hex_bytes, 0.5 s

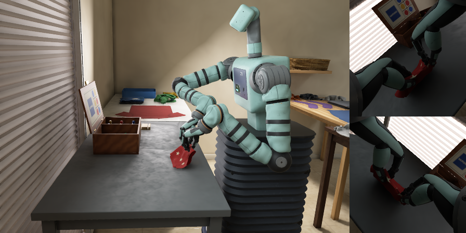R 72 405 1174, 4 97 -22, -96 -2 -26, 1, tips 12 32 105, 19 44 106, 4 47 105. L 78 405 1105, 0 98 22, 99 2 -10, 0, tips 14 -32 105, 18 -45 106, 4 -44 104. Base. Camera 478, 1 24 97, 100 -3 0

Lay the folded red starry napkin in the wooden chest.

7EB97D5A585D816819FFF80D8797C77F27AC7D28027D97EB88F6685CD7A68177ECFFF800800800800800800800800800800800800
